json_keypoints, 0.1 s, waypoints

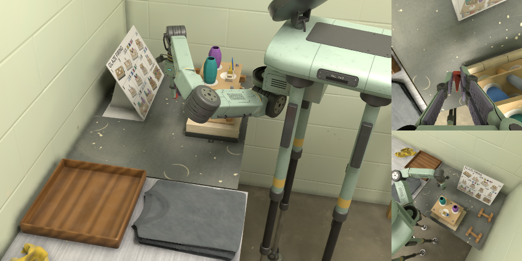R 589 47 213, 1 0 -100, -9 -100 0, 15. Base. Camera -119 1433 1158, 33 -74 -59, -91 -42 3
{"arm": {"points": [587.6, 47.3, 332.6, 590.4, 64.8, 212.6, 587.0, 29.7, 212.6]}, "base": [0.0, 0.0, 0.000]}

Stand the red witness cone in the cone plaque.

{"arm": {"points": [583.4, -2.7, 406.5, 590.3, 11.2, 286.6, 577.4, -15.5, 286.4]}, "base": [0.3, -0.2, 0.000]}
